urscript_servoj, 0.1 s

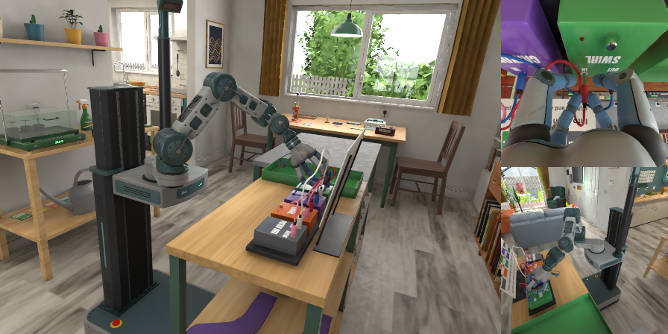R joints 37 -93 32 95 38 18 -14, 641 223 113, 71 3 -70, 47 72 50, 33, tips 0 -32 157, 33 0 157, 0 19 156, -19 0 157. Torso joints 569. Base. Camera 899 -948 517, -41 86 -31, 89 45 6
servoj([0.6388, -1.6298, 0.5666, 1.6609, 0.6585, 0.3078, -0.2358])
rq_move(203)
set_thumb([0.000, -0.032, 0.157])
set_index([0.033, 0.000, 0.157])
set_middle([0.000, 0.019, 0.156])
set_ring([-0.019, 0.000, 0.157])
set_torso([0.569])
set_base([0.000, 0.000, 0.0000])

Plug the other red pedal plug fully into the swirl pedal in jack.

servoj([0.6397, -1.6296, 0.5791, 1.6647, 0.6542, 0.2948, -0.2255])
rq_move(227)
set_middle([0.000, 0.007, 0.149])
set_ring([-0.006, 0.000, 0.151])
